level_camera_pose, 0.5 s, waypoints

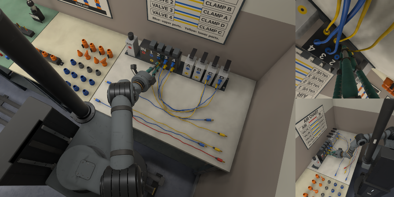R 3 928 627, 45 38 81, -18 93 -33, 15. Base. Camera 979, -4 91 41, 100 5 0
R501732407545538581482593467015 B500500500

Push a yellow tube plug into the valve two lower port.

R503732410545538581481593467000
